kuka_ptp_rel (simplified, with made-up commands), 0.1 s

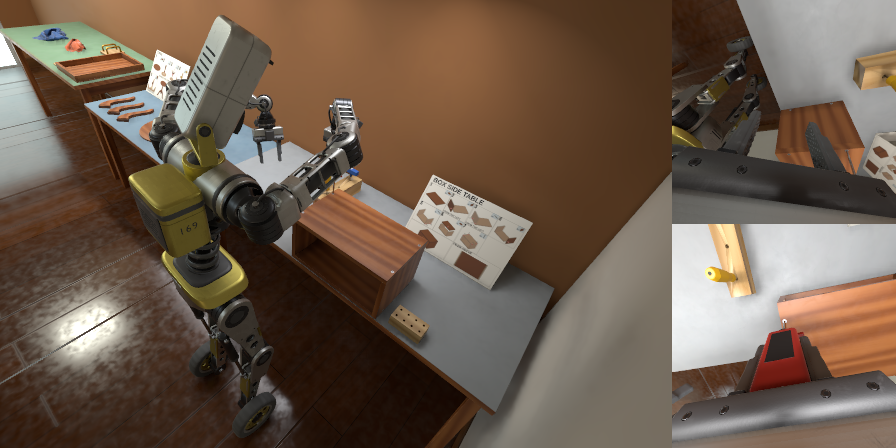R joints 106 0 -107 51 -68 86 42, 546 1 1097, 2 0 -100, 11 -99 0, 42. L joints 99 60 -101 101 -67 80 103, 416 233 1041, -14 -32 -94, 91 -42 0, 60. Torso joints 485. Base. Camera -301 -732 1780, 58 48 -66, 70 -71 9

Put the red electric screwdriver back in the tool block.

R: PTP_REL {A1 0.31, A2 0.06, A3 0.23, A4 0.15, A5 0.07, A6 0.24, A7 -0.57}
R: GRIP(31.7)
L: PTP_REL {A1 0.04, A2 0.10, A3 0.01, A4 0.19, A5 -0.04, A6 -0.02, A7 0.09}
